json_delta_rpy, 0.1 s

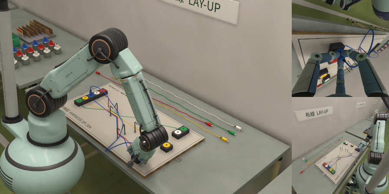R 198 -271 39, 20 60 -78, 21 75 63, 7, tips 0 -10 143, 10 4 145, -12 8 146. Base. Camera -582 -1177 1044, 57 63 -52, 73 -68 -1

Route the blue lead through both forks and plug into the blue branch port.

{"arm": {"position": {"x": -0.8, "y": 0.1, "z": 2.5}, "grip": 0.00, "index": {"index_x": -0.9, "index_y": 0.2, "index_z": -0.1}}}
